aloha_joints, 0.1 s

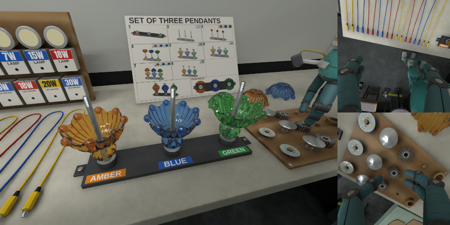R joints 79 99 -94 111 94 -59 85, 364 -447 56, 0 0 -100, 55 -84 -1, 46, tips 0 -32 145, 12 31 146, -12 30 146. L joints 10 125 11 116 -55 81 -56, 335 372 292, 0 0 -100, 7 -100 0, 126, tips 0 75 145, 12 -74 147, -12 -74 147. Torso joints 471. Base. Head -18 32. Camera 193 -27 244, 80 -26 -53, -31 -95 0
[0.166, 2.190, 0.183, 2.032, -0.959, 1.417, -0.970, 1.00, 0.000, 0.075, 0.145, 0.012, -0.074, 0.147, -0.012, -0.074, 0.147, 1.383, 1.730, -1.636, 1.945, 1.638, -1.033, 1.480, 0.36, 0.000, -0.032, 0.145, 0.012, 0.031, 0.146, -0.012, 0.030, 0.146, 0.471, 0.000, 0.000, 0.000, -0.312, 0.563]

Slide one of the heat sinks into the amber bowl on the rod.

[0.166, 2.190, 0.183, 2.032, -0.959, 1.417, -0.970, 1.00, 0.000, 0.075, 0.145, 0.012, -0.074, 0.147, -0.012, -0.074, 0.147, 1.346, 1.696, -1.649, 1.928, 1.608, -0.987, 1.496, 0.37, 0.000, -0.033, 0.145, 0.012, 0.031, 0.146, -0.012, 0.031, 0.146, 0.471, 0.000, 0.000, 0.000, -0.311, 0.563]
